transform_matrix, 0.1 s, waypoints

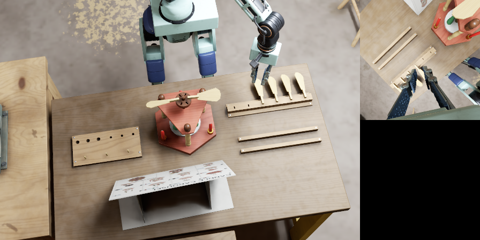R 438 256 212, 12 -5 -99, -44 -90 -1, 22. Base. Camera 1286 -96 1747, -43 2 -90, 14 99 -4
matrix: 0.888 -0.444 0.120 0.438 -0.441 -0.896 -0.051 0.256 0.130 -0.008 -0.991 0.212; gripper: 0.022
base: 0.000 0.000 0.000

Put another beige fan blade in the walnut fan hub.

matrix: 0.985 -0.043 0.166 0.434 -0.043 -0.999 -0.004 0.288 0.166 -0.003 -0.986 0.100
